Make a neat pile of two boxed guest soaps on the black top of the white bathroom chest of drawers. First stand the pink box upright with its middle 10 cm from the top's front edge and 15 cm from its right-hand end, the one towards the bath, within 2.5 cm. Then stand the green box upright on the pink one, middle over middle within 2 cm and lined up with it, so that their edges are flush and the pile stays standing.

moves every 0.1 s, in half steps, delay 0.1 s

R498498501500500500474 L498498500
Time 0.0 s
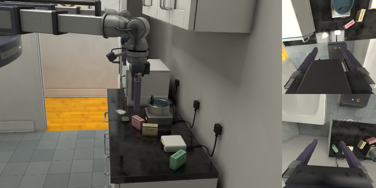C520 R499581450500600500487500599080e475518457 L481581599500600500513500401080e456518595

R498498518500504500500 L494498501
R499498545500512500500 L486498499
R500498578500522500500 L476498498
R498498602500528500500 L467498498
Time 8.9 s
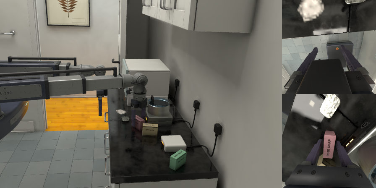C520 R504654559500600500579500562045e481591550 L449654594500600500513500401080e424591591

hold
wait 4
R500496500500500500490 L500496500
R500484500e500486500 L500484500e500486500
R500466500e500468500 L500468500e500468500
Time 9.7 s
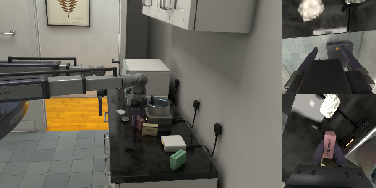C520 R504654560500600500579500562030e481591550 L449654594500600500513500401080e424591591

R498448500e500456500 L498448500e500456500
R498438500e500450500 L498438500e498450500
R498434500e500448500 L498436500e500448500
R500438500e500450500 L500438500e500450500
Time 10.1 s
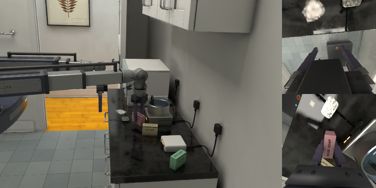C520 R504647560500600500579500562030e481584550 L449647594500600500513500401080e424584591

R500448500e500452500 L500450500e500452500
L498468500
L498488500
hold
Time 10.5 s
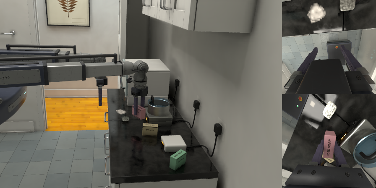C520 R504638560500600500579500562030e481575550 L449638595500600500513500401080e424575591

hold
hold
R498496475500504500500
R496496448500512500500
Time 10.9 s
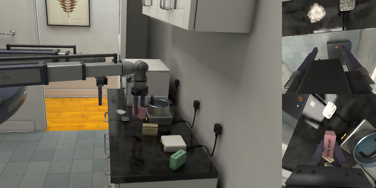C520 R504638560500600500579500562030e481575550 L449638595500600500513500401080e424575591

R496496415500520500500
R495496400500524500500
R495496392500526500500
R494498389500526500500
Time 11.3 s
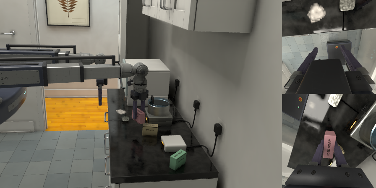C520 R504638544500600500586500551030e480575539 L449638595500600500513500401080e424575591

R496496390498526500500
R496498390498526500500
R495498392498526500500
R494498389500526500500
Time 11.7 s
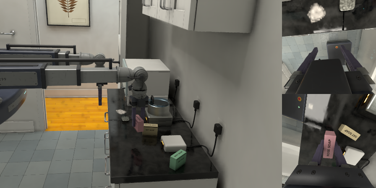C520 R503638523500600500593500535030e479575521 L449638595500600500513500401080e424575591

R494498389500526500500
R495498392500526500500
R497498411498522500500
R498498434498516500500
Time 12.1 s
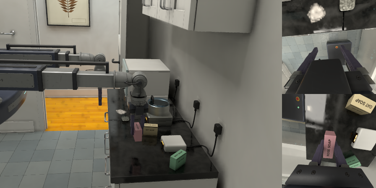C520 R502638502500600501598500519030e478575503 L449638594500600500513500401080e424575591

R496496464
R497496485500504500500
hold
hold
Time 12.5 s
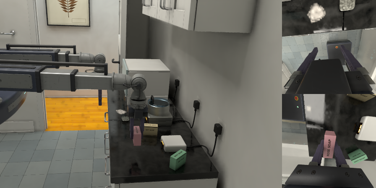C520 R502638496500600500599500513030e477575496 L449638594500600500513500401080e424575591

hold
R500502502 L500502500
R500514502e500518500 L500516500e500518500
R500534500e500534500 L500534500e500534500
R500550500e500548500 L498552500e500548500
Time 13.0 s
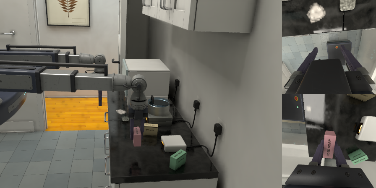C520 R502640496500600500599500513030e477576496 L449640594500600500513500401080e424576591

R500560500e500552500 L498560500e498552500
R498560500e500552500 L498560500e500552500
R498554500e500550500 L500556500e500550500
R498542500e500546500 L500544500e500546500
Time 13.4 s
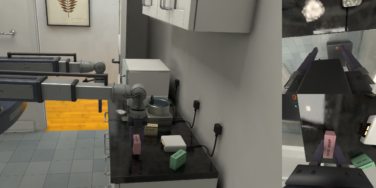C520 R502650496500600500599500513030e477586496 L449650594500600500513500401080e424586591

hold
hold
hold
R500498500
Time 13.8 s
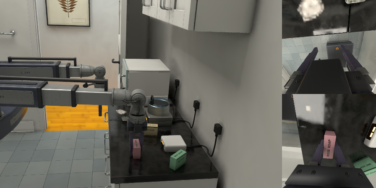C520 R502654496500600500599500513030e477591495 L449654594500600500513500401080e424591591

hold
R500498502500500500524
hold
hold
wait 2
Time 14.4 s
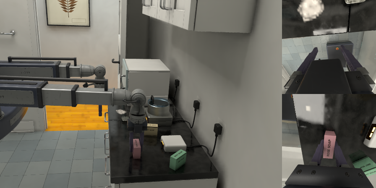C520 R502654496500600500599500513035e477591496 L449654594500600500513500401080e424591591

hold
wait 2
L500498502
R500488500e500490500 L500488502e500490500
R500470500e500472500 L500470500e500472500
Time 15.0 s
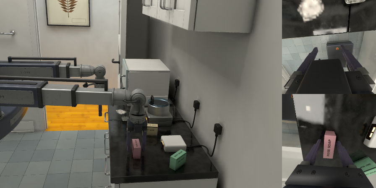C520 R502654496500600500599500513054e477591496 L449654594500600500513500401080e424591591

R498450500e500456500 L498450500e500456500
R498440500e498450500 L498440500e498450500
R498440500e500448500 L498442500e500448500
R500450500e500452500 L500450500e500452500
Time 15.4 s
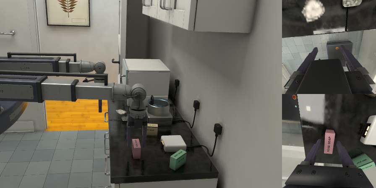C520 R502647496500600500599500513054e477584496 L449647594500600500513500401080e424584591

R500466500e500468500 L500466500e500468500
hold
hold
hold
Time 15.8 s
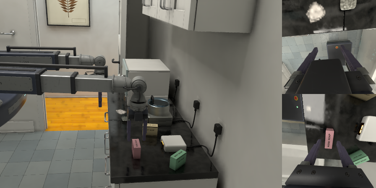C520 R502640496500600500599500513054e477578496 L449640594500600500513500401080e424578591

hold
R502498499500502500500
R523498489500514500500
R551498477500530500500
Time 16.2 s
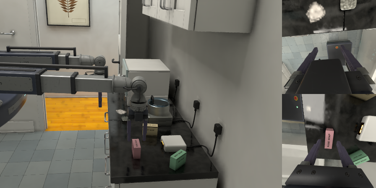C520 R503641496500600500599500512054e477578496 L449641594500600500513500401080e424578591

R580498466500546500500
R599498458500556500500
R608498452500564500500
R610498453500566500500
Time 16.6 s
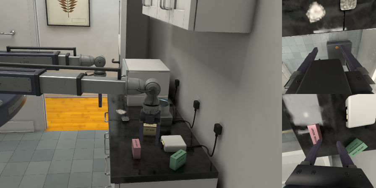C520 R518641489499600500598501482054e491578491 L449641594500600500513500401080e424578591

R610498453500564500500
R608498454499562498500
R589498462499552498500
R567498471499540498500
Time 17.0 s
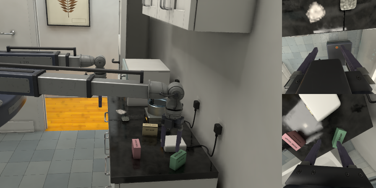C520 R539641480500600500582500443054e512578483 L449641594500600500513500401080e424578591

R535496482500522500500
hold
R500496500500502500500
hold
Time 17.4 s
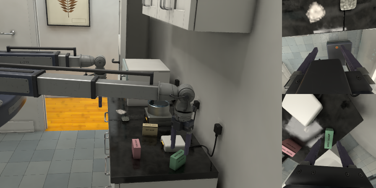C520 R546641477499600500574501432054e521578479 L449641594500600500513500401080e424578591

hold
R500502502 L498502500
R498516501e498518501 L498516500e500518500
R498534501e498536500 L498534500e500536500
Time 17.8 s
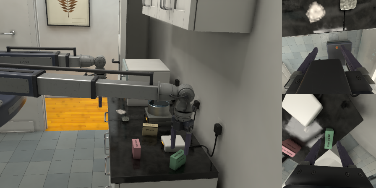C520 R546641478500600500573500432054e521578480 L449641594500600500513500401080e424578591

R498550500e498548500 L500550500e500548500
R500554500e500552500 L500556500e500552500
R500550500e500552500 L500552502e500552500
R500540500e500542500 L498540501e500542500
